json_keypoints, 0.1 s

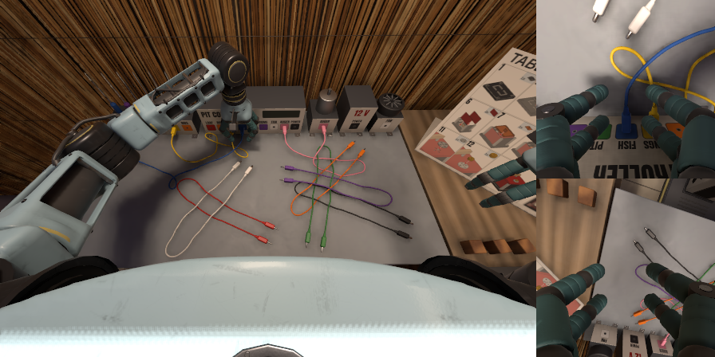R 260 -417 213, 0 1 -100, -30 95 0, 40, tips 18 -28 131, 19 28 131, -19 28 131, -19 -28 131. L 518 83 59, -2 0 -100, 2 100 0, 36, tips 19 27 131, 19 -25 131, -19 -26 131, -19 26 131. Base. Head 0 63. Camera 115 -2 543, 45 0 -89, 0 -100 0
{"right": {"points": [259.8, -417.9, 332.7, 269.0, -445.8, 212.6, 251.1, -388.6, 212.9], "thumb": [18.3, -28.1, 131.2], "index": [18.6, 28.0, 131.3], "middle": [-18.6, 28.3, 130.9], "ring": [-18.6, -28.5, 130.6]}, "left": {"points": [520.6, 82.8, 178.7, 518.7, 111.0, 58.8, 517.8, 55.1, 58.7], "thumb": [18.9, 27.4, 131.1], "index": [18.6, -24.7, 130.8], "middle": [-18.6, -25.8, 130.9], "ring": [-18.6, 25.6, 130.9]}, "base": [0.0, 0.0, 0.000], "head": [-0.001, 1.101]}

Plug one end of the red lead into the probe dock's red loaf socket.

{"right": {"points": [260.5, -417.7, 332.6, 269.6, -445.4, 212.4, 251.8, -388.7, 212.7], "thumb": [18.3, -28.5, 131.3], "index": [18.6, 27.7, 131.2], "middle": [-18.6, 28.0, 130.8], "ring": [-18.6, -29.1, 130.7]}, "left": {"points": [491.6, 72.4, 203.2, 495.5, 103.0, 83.3, 482.9, 43.3, 83.2], "thumb": [18.9, 28.6, 131.6], "index": [18.6, -28.7, 131.2], "middle": [-18.6, -29.4, 131.5], "ring": [-18.6, 29.5, 131.4]}, "base": [-0.1, 0.0, 0.000]}
